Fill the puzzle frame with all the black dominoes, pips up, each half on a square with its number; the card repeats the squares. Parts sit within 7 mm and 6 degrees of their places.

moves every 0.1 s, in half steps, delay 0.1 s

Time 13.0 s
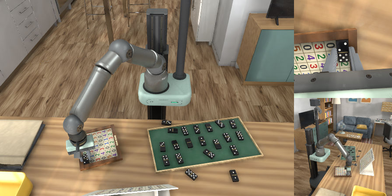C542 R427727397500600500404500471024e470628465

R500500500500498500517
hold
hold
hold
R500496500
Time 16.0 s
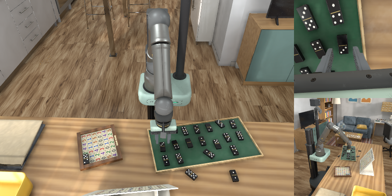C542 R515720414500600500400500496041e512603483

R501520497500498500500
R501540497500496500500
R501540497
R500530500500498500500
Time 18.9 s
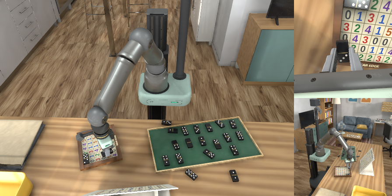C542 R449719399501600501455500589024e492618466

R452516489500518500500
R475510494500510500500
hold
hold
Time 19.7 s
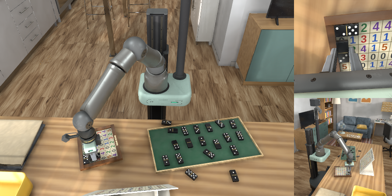C542 R438722397500600500471500596024e486624462

R496520500
R496520498
R498514497
R501506497
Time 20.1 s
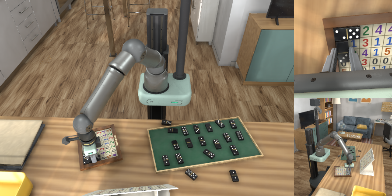C542 R437726396500600500470500595024e485625461

R501502497
hold
hold
hold
R500500500500500500517
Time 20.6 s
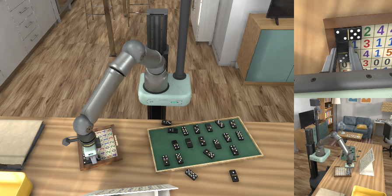C542 R437727396500600500470500595024e485626460

hold
hold
hold
R500490500
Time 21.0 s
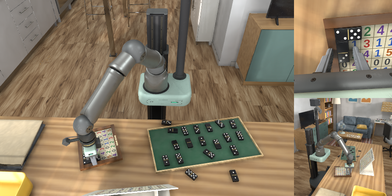C542 R437727396500600500470500595041e485626460

R503472501
R519458505500496500500
R548458511500490500500
R575468516500482500500
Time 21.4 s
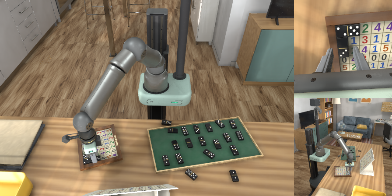C542 R439721396500600500469500595041e487623462

R592484517500476500500
R600496519501470502500
R601500521501466502500
R602498523502464499500
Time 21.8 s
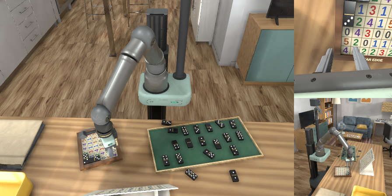C542 R461717401499600500450500586041e499612471

R602500523502466499500
R603500520500466500500
R603500520500464500500
R601500521502464499500
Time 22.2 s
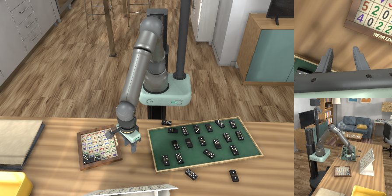C542 R484717405499600500428500570041e507607478

R601500521502466499500
R602500523499466498500
R602500523500464500500
R601500521500464500500
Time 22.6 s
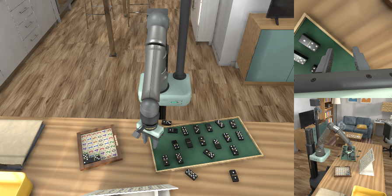C542 R504717409500600500414500551041e512604482

R601500521502466499500
R599498522502466499500
R601500521500466500500
R602500523500464500500
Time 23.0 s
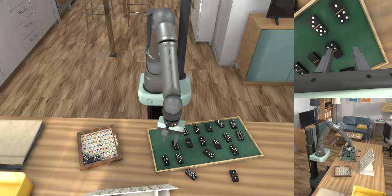C542 R529717414500600500403500522041e519603485

R601500521500464500500
R600504519500468500500
R596506519501472497500
R583508518501476497500
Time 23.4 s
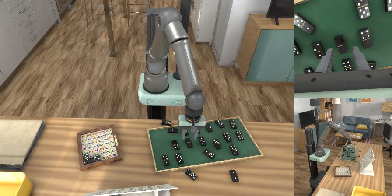C542 R552717419499600500400499496041e526604485

R562514514500484500500
R540514509500490500500
R515508502
hold
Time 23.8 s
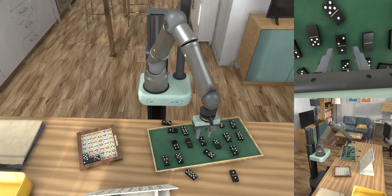C542 R563720421500600500401500485041e529605484

hold
hold
hold
R499520498
R499538498
